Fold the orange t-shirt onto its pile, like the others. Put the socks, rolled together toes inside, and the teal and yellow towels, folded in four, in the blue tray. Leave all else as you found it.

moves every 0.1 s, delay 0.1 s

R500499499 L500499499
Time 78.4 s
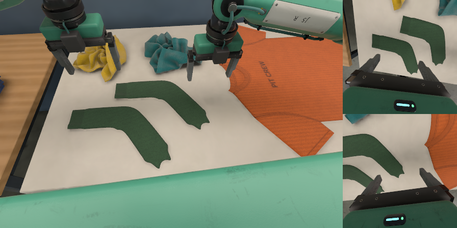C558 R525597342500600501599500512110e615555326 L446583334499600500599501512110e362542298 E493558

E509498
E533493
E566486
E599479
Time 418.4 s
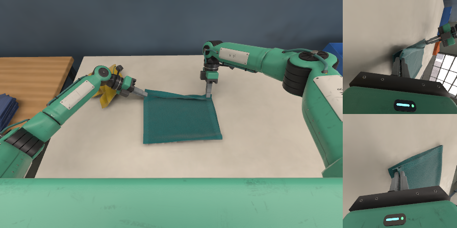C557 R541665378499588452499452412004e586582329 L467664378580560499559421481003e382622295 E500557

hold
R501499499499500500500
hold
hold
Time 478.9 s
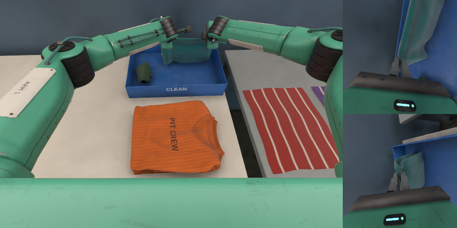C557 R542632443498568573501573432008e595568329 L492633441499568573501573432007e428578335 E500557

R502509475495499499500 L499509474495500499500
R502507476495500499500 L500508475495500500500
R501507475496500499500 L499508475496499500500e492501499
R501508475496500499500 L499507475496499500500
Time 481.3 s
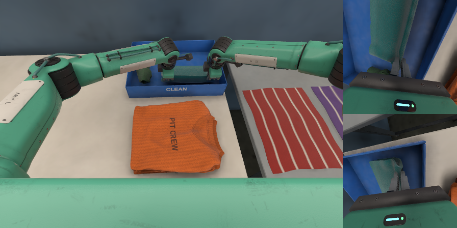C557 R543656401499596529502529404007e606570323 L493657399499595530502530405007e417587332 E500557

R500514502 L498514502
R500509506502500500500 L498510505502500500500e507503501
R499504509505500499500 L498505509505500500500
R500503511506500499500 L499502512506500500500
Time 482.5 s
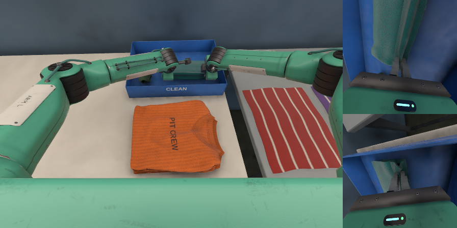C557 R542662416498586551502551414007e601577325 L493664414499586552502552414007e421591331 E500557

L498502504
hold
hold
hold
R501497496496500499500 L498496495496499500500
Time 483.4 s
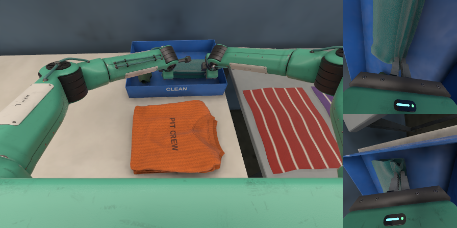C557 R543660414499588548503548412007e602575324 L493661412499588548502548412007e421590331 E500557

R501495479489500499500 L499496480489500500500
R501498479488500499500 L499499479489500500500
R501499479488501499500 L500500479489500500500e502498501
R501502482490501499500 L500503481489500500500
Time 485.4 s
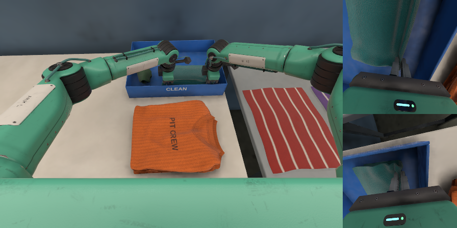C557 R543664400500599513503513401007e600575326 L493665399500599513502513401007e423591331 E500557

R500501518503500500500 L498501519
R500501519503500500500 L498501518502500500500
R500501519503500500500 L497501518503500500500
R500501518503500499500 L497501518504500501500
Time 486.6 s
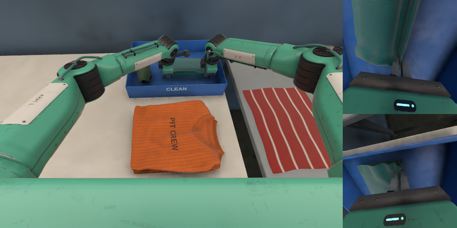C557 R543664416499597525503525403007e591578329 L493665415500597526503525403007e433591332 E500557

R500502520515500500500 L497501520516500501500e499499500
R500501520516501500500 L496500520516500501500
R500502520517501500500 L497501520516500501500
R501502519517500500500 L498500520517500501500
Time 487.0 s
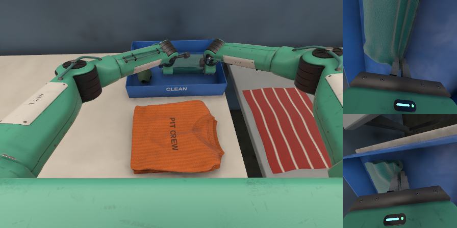C557 R542664425499589546502546411007e592578329 L493665423499589546502546411007e431590332 E500557

R501501517516500500500 L498500517516500501500
R501501510510500500500 L498500510510500500500
R500501503
L498499501
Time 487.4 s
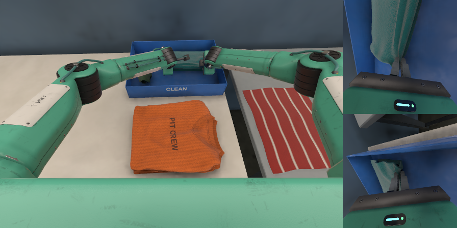C557 R542664431498579561502561421007e592580328 L493666429499579561502561421006e431592331 E500557

hold
hold
R501498496505500500500 L499497496505500501500
R501496494508500500503 L499495494509499501503
R501496494506500500500e506501497 L499495495507499500500
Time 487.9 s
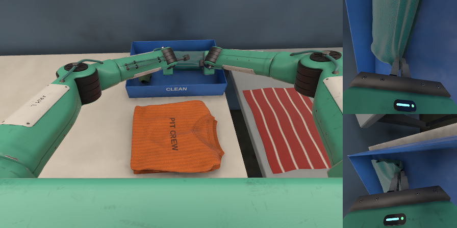C557 R542664430498577563502563423007e593581327 L493665429499578563502563422006e430592331 E500557

R500497497503500500510e500500500 L499496497504500500509
R500497499502500500500e498500501 L499497498
R498497498501500500509 L499498498501500500510
R499496498501500500500 L499497499
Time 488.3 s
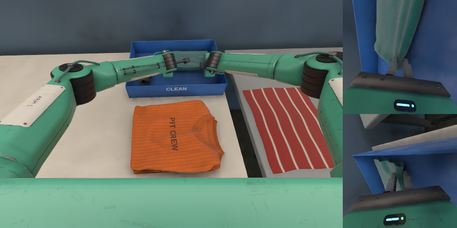C557 R543663429498573568502568427019e596580326 L492664427499573568502568427019e427592331 E500557

R500496497 L500496497501500500500
R500493493501500500500 L500492493
R499489488501500500505 L500489488500500500504
R499487486 L500487486
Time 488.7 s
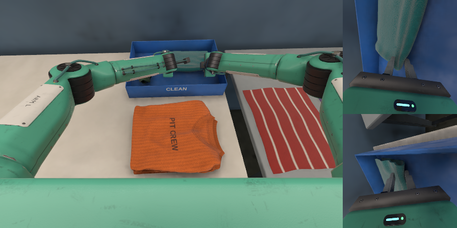C557 R543661428498573569502569427028e597579326 L492663426498573569502569427029e425591331 E500557

R500486485499500500500 L500486485500500500503
R500480482497500500500 L500480482497500500500e490487503
R500474479494500500505 L501474479494500500503
R500470478493500500500 L501470477493500500500
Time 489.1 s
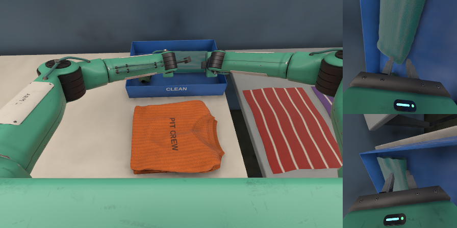C557 R543655421498574568502568426033e603575324 L493656420498574568502568426036e420588332 E500557

R501470478492500500500 L500471477492500499500
R505471479492500499500 L495471479492500499500
R509472480491500499504 L491472479491500500504
R511473480491500500500 L489472480491500500500
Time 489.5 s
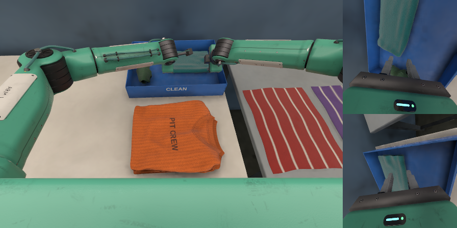C557 R544643412498581559502559420038e610565322 L492644411499581559502559419039e413581332 E500557

R511472480491500500500e511479493 L489472480491500499500e486482500
R512472480491500499500 L489472479491500499500
R511474482491500499500 L489474481492500500500
R505484488 L493484488494500500500
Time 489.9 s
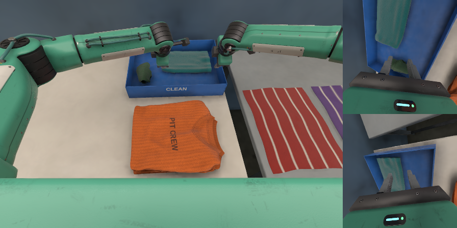C557 R549631404499588548503548412042e616556318 L487632402499588548502548412043e405573332 E500557

R502494496498500500500 L497494496
hold
R499499500
hold
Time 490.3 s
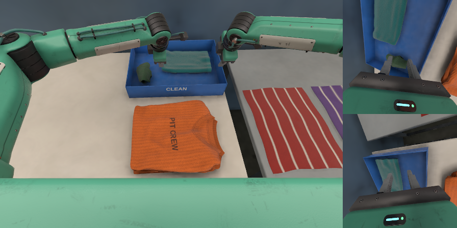C557 R551627401499590543503543410042e618554316 L486628400499590543502543410043e403571332 E500557

hold
hold
R499498498 L499499498
hold
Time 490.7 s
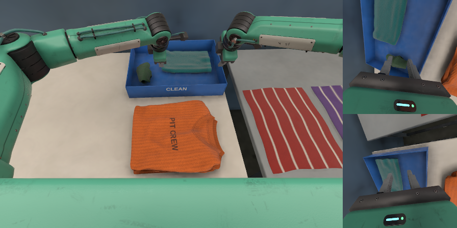C557 R550627401499590543503543410042e618554316 L486628399499590543502543410043e403571332 E500557

hold
hold
L487503514501500497510
L474507530502500495519
L466509537502499494500
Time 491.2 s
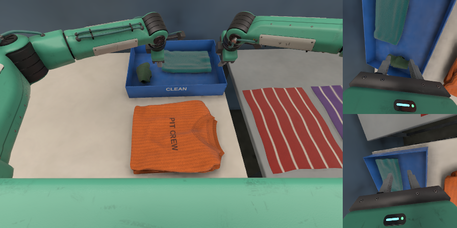C557 R550627401499590544503544410042e617554316 L482629404501590544504544410061e402571332 E500557

L467508536501500493509
L469508535502500493500
R500499499 L469507535502500493509e497506498
L469508535502500493500
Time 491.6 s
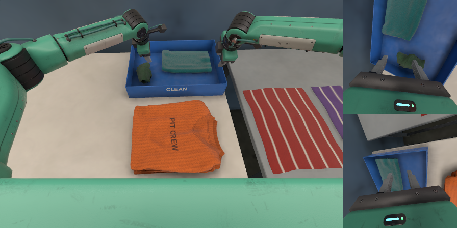C557 R550627401499590544503544410042e618554316 L469634420510589545508545411079e397575329 E500557

L469507535502499494508
L469509534502499494500
L472507532502500494500
L482505519501500496500
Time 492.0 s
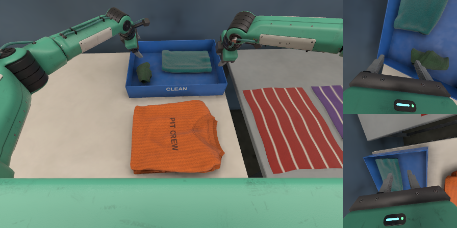C557 R551627401499590544503544410042e618554316 L456637436518586547513545412088e398578329 E500557

hold
L500498498501500500500
hold
R499498497500499500500 L500498497500499500495
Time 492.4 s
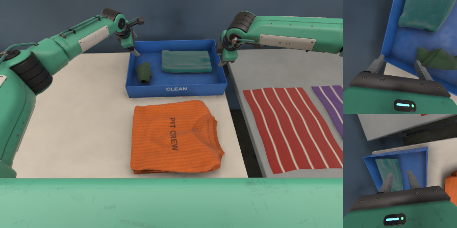C557 R550627401499590544503544410042e618554316 L453638439521585548514546412088e400580329 E500557

R497496492498495498500 L498492489496495499500
R496493487496490495500 L495484479493491499494
R495491483495487494500 L493480474492489499500
R494491482495486494500 L493480473492489499495
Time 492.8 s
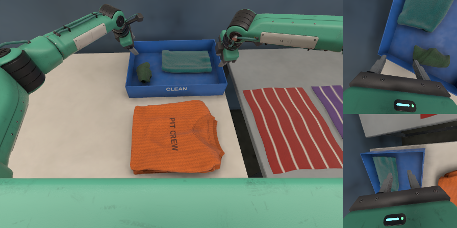C557 R549625397499592540514540409042e618552316 L451634433517588544523540411077e397578328 E500557

R494491483495486495500 L493481474491489498500e490486499
R495491483495487495500 L494481475491489498494
R495492483495487494500 L494482475491489499500
R495492483496486494500 L494482474491488499500
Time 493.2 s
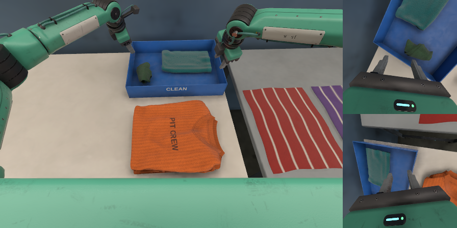C557 R547622390499595533535531412042e618549315 L449627423512593535538528412066e390572326 E500557

R493492484497485498500 L495487475493487499500
R491494484498484501500e505497496 L496492476494485499500
R491495485499484502500 L498494477494484499500
R491496485499484502500 L498494477495484499500
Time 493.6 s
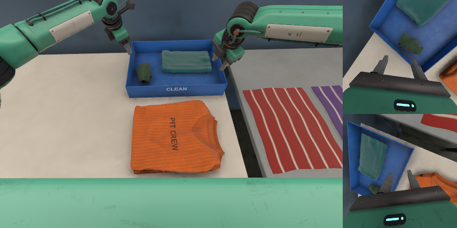C557 R544619384495596529556527421042e620547314 L446622413507596527557519420066e385570324 E500557

R491496485499484502500 L498495477495484498500
R490495485499484503500 L498494477495484498500
R490495485499484503500 L498494477495484499500
R490496484499484502500 L499494477495485499500
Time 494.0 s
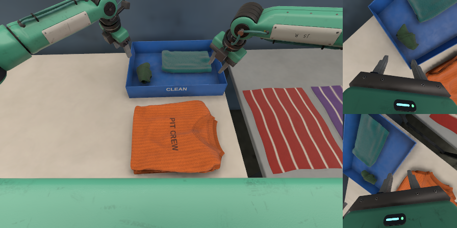C557 R540618378485596525572528437042e623548312 L445620403503598522575512435066e381569322 E500557

R491495484498483502500 L499495477495485499500
R491495485498483502500 L498495477495484499500e495497497
R491495485499484503500 L498495477495484499500e495497497
R491495484499484503500 L498494476495484498500e495498497
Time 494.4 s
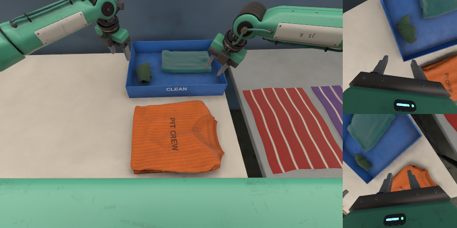C557 R535616372477596518585529456042e624549310 L445618394500599515589507454066e378568320 E500557

R491495484499484502500 L499494476495484498500
R490495484499484502500 L499494477495484499500
R490496484499483502500e499500501 L499495477494485499500
R491496484499483503500 L498495477495485499500
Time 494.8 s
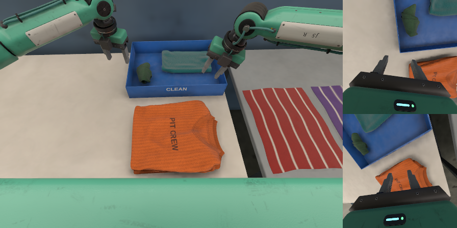C557 R532615365470595510592532477042e626550310 L444616384499600508597503476066e375567318 E500557

R492495484499484503500 L498494476495484499500
R493495484499485502500 L499494477495485499500
R495497490499491501500 L500496486497491499500
R498499496
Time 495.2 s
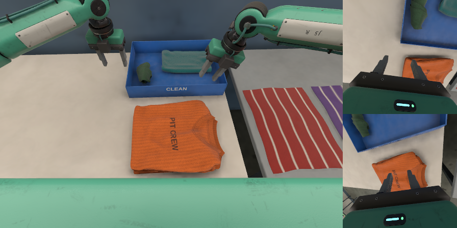C557 R528613359466594501594534499042e626550310 L443613375500600501600500498066e371567316 E500557

hold
R500499499500500500500
L500499498
hold
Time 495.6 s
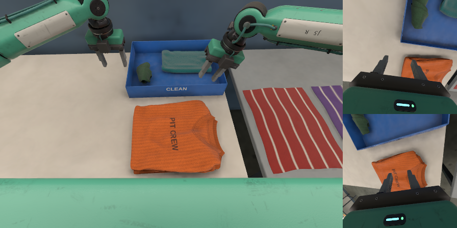C557 R528613359465594500594535499042e626550310 L443613375500600500600500499066e371568315 E500557

hold
R501500499
hold
hold
hold
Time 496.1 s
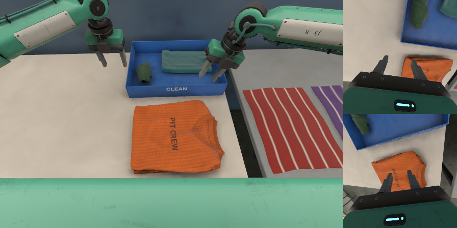C557 R528613359465594500594535499042e626551310 L443613374500600500600500499066e371568315 E500557

B500501500
B500503500
B500507500
B500512500
B500516500
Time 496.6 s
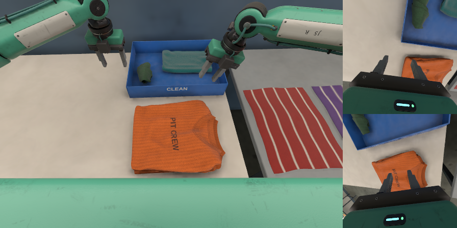C557 R528613359465594500594535499042e625551310 L443613374500600500600500499066e370568315 E500557

B501520499
B501523499
B500526500
R499499499 B500530500
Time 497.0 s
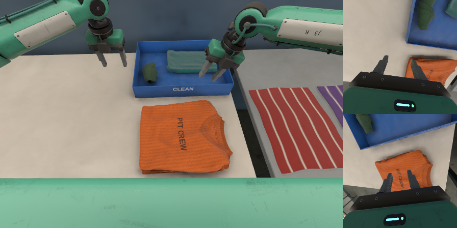C557 R528613359465594500594535499042e626551310 L443613375500600500600500499066e371568315 E500557

B501534499
B501538499
B501541500
B501545500
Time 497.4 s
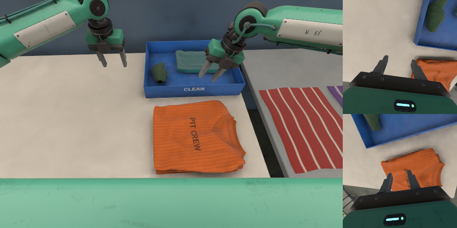C557 R528613359465594500594535499042e625551310 L443613375500600500600500499066e371568315 E500557

B501548500
B500550499
B500553499
B501556499
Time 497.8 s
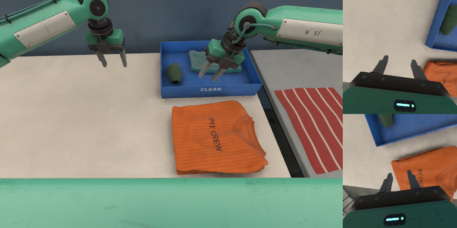C557 R528613359465594500594535499042e626551309 L443613374500600500600500499066e371567315 E500557

B501559499
B501562499
B501563500
B501565500
